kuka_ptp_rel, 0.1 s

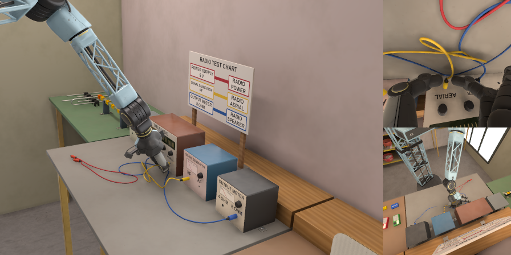R joints -9 78 -33 91 -58 -28 10, 829 -200 38, 45 -8 -89, 46 88 15, 17, tips 0 -21 158, 30 125 157, 0 19 160, -30 125 157. Torso joints 746. Camera -293 -934 680, 83 44 -34, 48 -88 3

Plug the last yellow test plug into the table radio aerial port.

SET_thumb({thumb_x 0.0, thumb_y 0.9, thumb_z 0.0})
SET_middle({middle_x 0.0, middle_y -1.1, middle_z 0.0})
